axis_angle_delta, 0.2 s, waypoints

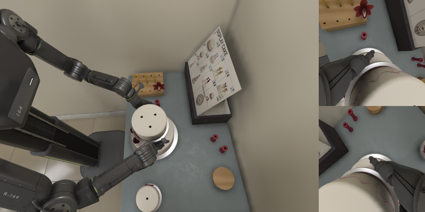R 544 -75 205, -3 91 -41, 31 -39 -87, 0, tips 54 80 67, 19 72 89, 4 71 93, -11 66 89, -27 60 77. L 508 42 207, 50 -76 -42, -3 -50 87, 0, tips 54 -80 67, 19 -72 89, 4 -71 93, -11 -66 89, -27 -60 77. Base. Camera 596 -308 953, -3 46 -89, 100 -7 -7

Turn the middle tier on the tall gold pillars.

right position: -0.1 0.0 0.4; rotation: -0.98 0.19 -0.02 0.5; thumb: 0.0 0.0 0.0; index: 0.1 -0.7 -0.1; middle: 0.0 0.0 0.0; ring: 0.0 0.0 0.0; little: 0.0 -0.3 -0.1
left position: -0.2 0.1 0.3; rotation: 0.95 0.18 -0.24 0.3; thumb: 0.0 0.1 0.0; index: 0.0 0.7 -0.2; middle: 0.0 0.0 0.0; ring: 0.0 -0.1 0.0; little: 0.0 0.4 -0.1
base: 0.0 0.0 0.0
